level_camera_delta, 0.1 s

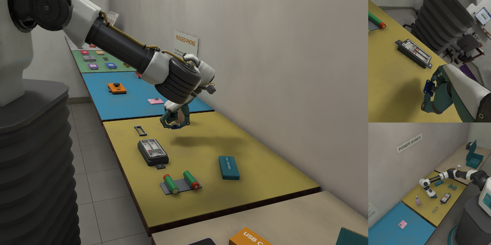R -4 451 1016, 0 100 0, -92 0 -40, 21, tips 17 22 107, 17 72 107, 6 45 63, -10 42 56, -22 42 52. Base. Camera 1381, 2 39 92, 100 -6 0

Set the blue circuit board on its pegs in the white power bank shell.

R465478534500525500485t500506498i501494498m500500500r500500500l501499501 B500500500
